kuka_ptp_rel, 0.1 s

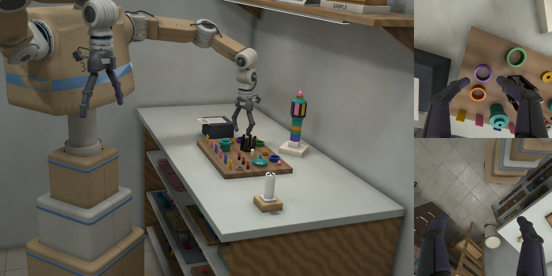R joints 135 40 -105 123 -84 35 81, 313 -264 354, 0 0 -100, 0 100 0, 126, tips 0 -74 146, 0 74 147. L joints 86 57 -115 62 -63 11 -106, 387 547 74, 0 0 -100, 91 -40 0, 50, tips 0 34 146, 0 -33 147. Torso joints 535. Base. Camera 1084 -1205 701, -42 85 -34, 89 46 5

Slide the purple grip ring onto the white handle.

L: PTP_REL {A1 -1.07, A2 -0.67, A3 -0.05, A4 -1.08, A5 0.93, A6 0.31, A7 -0.09}
L: GRIP(49.9)
